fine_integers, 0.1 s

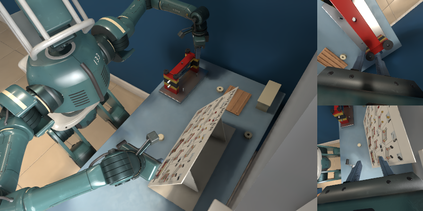R 458 -90 278, -7 57 -82, 100 5 -5, 50. L 270 521 142, 0 0 -100, -60 80 0, 33. Base. Camera 695 -306 950, -39 46 -80, 81 58 -7
45763,-9045,27803,-18261,-18824,-5154,5035,27025,52094,14221,-9871,29795,57,3258,0,0,0

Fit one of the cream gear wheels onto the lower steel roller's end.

45759,-9046,27814,-18268,-18823,-5162,5035,27026,52095,14821,-9839,29805,60,3958,-13,-22,0
